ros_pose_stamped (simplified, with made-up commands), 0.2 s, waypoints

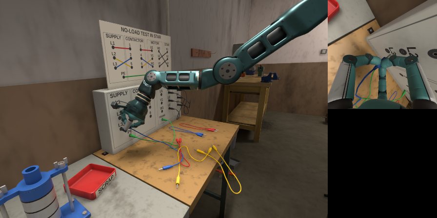R 697 247 128, 64 -1 -76, 37 -87 32, 6, tips 0 -12 137, 5 3 132, -13 8 137. Base. Camera 194 667 381, 55 -79 -27, -82 -57 -4
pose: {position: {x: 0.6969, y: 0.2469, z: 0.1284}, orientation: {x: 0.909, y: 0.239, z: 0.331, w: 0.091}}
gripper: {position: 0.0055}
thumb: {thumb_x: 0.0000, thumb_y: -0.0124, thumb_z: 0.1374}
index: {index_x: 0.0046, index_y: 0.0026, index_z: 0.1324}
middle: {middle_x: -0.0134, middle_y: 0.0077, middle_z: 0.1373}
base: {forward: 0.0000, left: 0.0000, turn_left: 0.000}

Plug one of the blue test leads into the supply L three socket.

pose: {position: {x: 0.6972, y: 0.2468, z: 0.1164}, orientation: {x: 0.909, y: 0.239, z: 0.330, w: 0.091}}
gripper: {position: 0.0000}
thumb: {thumb_x: 0.0000, thumb_y: -0.0060, thumb_z: 0.1328}
index: {index_x: 0.0035, index_y: 0.0019, index_z: 0.1321}
middle: {middle_x: -0.0059, middle_y: 0.0032, middle_z: 0.1316}
base: {forward: 0.0003, left: 0.0000, turn_left: 0.000}
